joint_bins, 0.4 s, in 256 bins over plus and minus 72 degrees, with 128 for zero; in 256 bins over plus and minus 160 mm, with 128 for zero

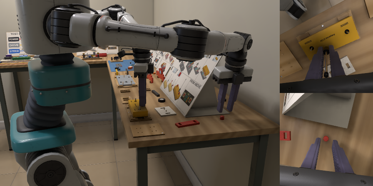R joints 81 39 -86 62 -86 78 125, 594 -265 51, 4 20 -98, 98 -22 0, 30. L joints 95 1 -105 98 -87 75 63, 346 -64 54, 0 0 -100, 55 83 0, 15. Torso joints 364. Base. Camera -82 -941 401, 41 86 -30, 90 -43 -2

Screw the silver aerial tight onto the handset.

128 128 128 128 128 128 128 61 126 128 130 128 126 130 42 0 128 128 128 128
